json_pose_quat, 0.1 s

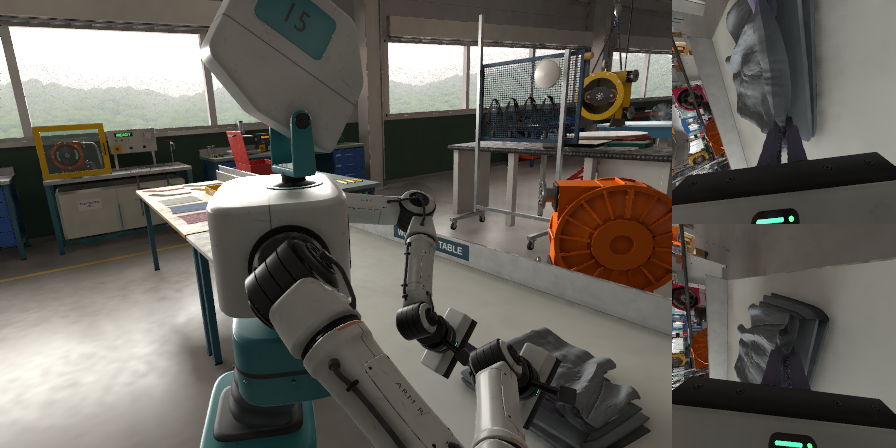R 528 -107 860, 69 32 -65, -59 -27 -76, 8. L 456 54 859, 69 31 -65, -59 -27 -76, 9. Base. Camera 45 -732 1417, 12 96 -25, 99 -14 -5
{"right": {"position": [0.528, -0.107, 0.860], "rotation": [0.352, -0.764, 0.492, -0.225], "gripper": 0.008}, "left": {"position": [0.456, 0.054, 0.859], "rotation": [0.350, -0.763, 0.493, -0.227], "gripper": 0.009}, "base": [0.000, 0.000, 0.000]}

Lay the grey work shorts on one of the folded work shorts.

{"right": {"position": [0.525, -0.112, 0.855], "rotation": [0.357, -0.761, 0.491, -0.229], "gripper": 0.006}, "left": {"position": [0.453, 0.052, 0.853], "rotation": [0.356, -0.761, 0.493, -0.227], "gripper": 0.005}}
